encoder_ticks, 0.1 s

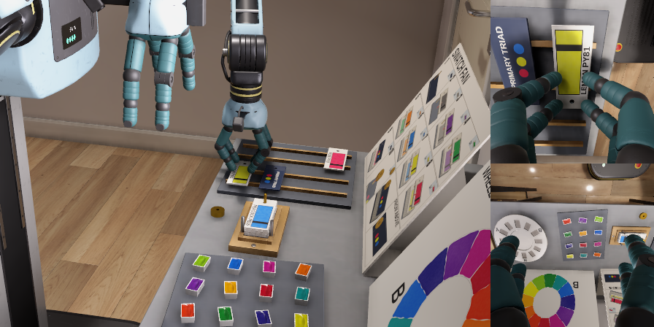R joints 136 79 -107 115 -69 112 129, 365 -348 320, 0 0 -100, 0 100 0, 112, tips 19 -66 131, 19 66 131, -19 66 131, -19 -66 131. L joints 97 29 -118 109 -92 64 -101, 404 82 31, 0 0 -100, -100 1 0, 21, tips 19 19 130, 19 -19 130, -19 -19 131, -19 19 131. Torso joints 637. Base. Camera 579 -1092 611, -13 89 -44, 99 16 3
3601,2947,833,3356,1261,3325,3513,112,19,-66,131,19,66,131,-19,66,131,-19,-66,131,3156,2373,700,3285,1004,2782,894,21,19,19,130,19,-19,130,-19,-19,131,-19,19,131,637,0,0,2048

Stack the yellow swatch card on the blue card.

3601,2947,833,3356,1261,3326,3513,112,19,-66,131,19,66,131,-19,66,131,-19,-66,131,3164,2376,705,3291,1012,2790,892,7,19,8,126,19,-1,123,-19,0,124,-19,1,124,637,0,0,2048
